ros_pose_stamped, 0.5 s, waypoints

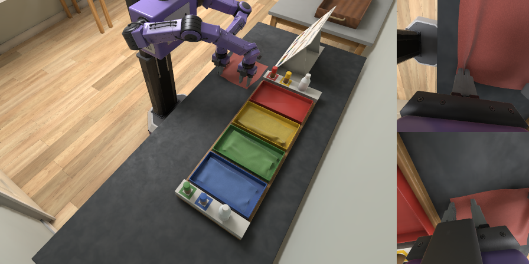R 524 85 826, -1 0 -100, -100 -2 1, 36. L 354 85 813, 0 0 -100, 100 2 0, 2. Base. Camera 936 -860 1800, -35 43 -83, 80 60 -3
right_pose: {position: {x: 0.5244, y: 0.0850, z: 0.8259}, orientation: {x: 0.715, y: -0.699, z: -0.002, w: 0.003}}
right_gripper: {position: 0.0364}
left_pose: {position: {x: 0.3538, y: 0.0846, z: 0.8133}, orientation: {x: 0.700, y: 0.714, z: -0.001, w: 0.002}}
left_gripper: {position: 0.0020}
base: {forward: 0.0000, left: 0.0000, turn_left: 0.000}

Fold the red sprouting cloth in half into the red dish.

right_pose: {position: {x: 0.5242, y: 0.0837, z: 0.8245}, orientation: {x: 0.714, y: -0.700, z: -0.001, w: 0.003}}
left_pose: {position: {x: 0.3561, y: 0.0850, z: 0.8199}, orientation: {x: 0.700, y: 0.714, z: -0.001, w: -0.001}}
left_gripper: {position: 0.0000}
